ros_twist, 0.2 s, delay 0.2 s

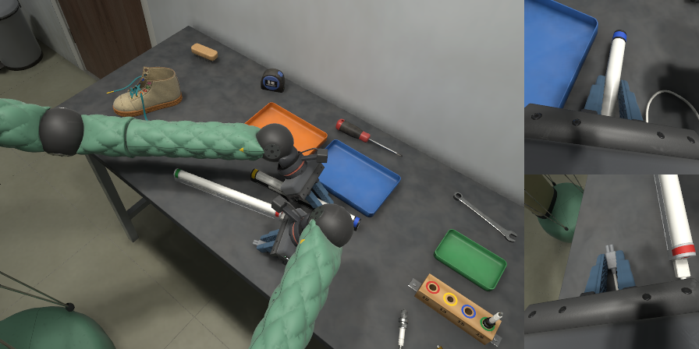R 672 -426 26, -27 58 -76, 90 43 0, 15. L 850 -458 29, 18 -69 -71, -97 -25 0, 21. Camera 343 -743 896, 43 42 -80, 71 -71 0

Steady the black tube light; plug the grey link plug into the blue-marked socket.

right_twist: {linear: {x: 0.121, y: -0.010, z: 0.167}, angular: {x: -0.01, y: 0.00, z: -0.18}}
right_gripper: {position: 0.000}
left_twist: {linear: {x: -0.042, y: 0.153, z: 0.000}, angular: {x: 0.00, y: 0.00, z: 0.00}}
left_gripper: {position: 0.000}
